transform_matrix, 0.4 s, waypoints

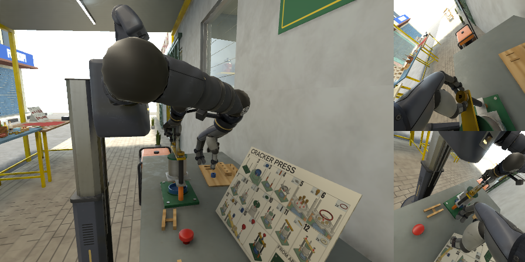R 319 -266 252, 0 0 -100, -39 92 0, 43, tips 14 18 124, 24 76 126, 6 76 125, -10 40 66, -21 39 60. L 252 116 233, -1 0 -100, 26 -97 -1, 24, tips 17 -28 124, 24 -66 126, 6 -67 125, -9 -41 58, -21 -41 52. Base. Camera 162 -871 466, 20 97 -17, 98 -20 1
right matrix: -0.922 -0.388 0.003 0.319 -0.388 0.922 -0.002 -0.266 -0.002 -0.003 -1.000 0.252; gripper: 0.043; thumb: 0.014 0.018 0.124; index: 0.024 0.076 0.126; middle: 0.006 0.076 0.125; ring: -0.010 0.040 0.066; little: -0.021 0.039 0.060
left matrix: 0.965 0.261 -0.007 0.252 0.261 -0.965 0.004 0.116 -0.006 -0.005 -1.000 0.233; gripper: 0.024; thumb: 0.017 -0.028 0.124; index: 0.024 -0.066 0.126; middle: 0.006 -0.067 0.125; ring: -0.009 -0.041 0.058; little: -0.021 -0.041 0.052
base: 0.000 0.000 0.000

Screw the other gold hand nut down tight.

right matrix: -0.922 -0.387 0.003 0.318 -0.387 0.922 -0.001 -0.266 -0.002 -0.002 -1.000 0.252; thumb: 0.015 0.018 0.124; middle: 0.007 0.076 0.125; little: -0.021 0.039 0.059
left matrix: 0.997 0.082 0.001 0.251 0.082 -0.997 0.001 0.114 0.001 -0.001 -1.000 0.233; gripper: 0.009; thumb: 0.014 -0.042 0.120; index: 0.023 -0.056 0.123; middle: 0.006 -0.059 0.123; ring: -0.010 -0.042 0.056
